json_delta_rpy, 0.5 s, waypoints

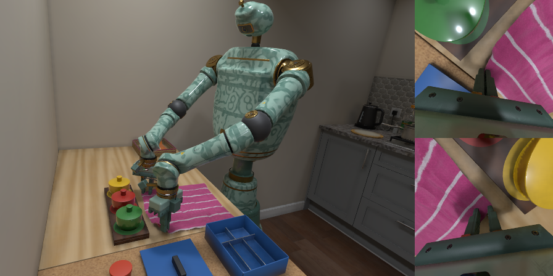R 478 -55 13, 1 -1 -100, 74 -67 1, 18. L 521 202 22, -1 0 -100, -91 -41 1, 2. Base. Camera 846 815 537, -57 -77 -28, -81 57 10

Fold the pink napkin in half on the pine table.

{"right": {"position": {"x": -0.4, "y": -0.7, "z": -2.5}, "grip": 0.27}, "left": {"position": {"x": 0.3, "y": -0.1, "z": -0.4}, "grip": 0.05}}
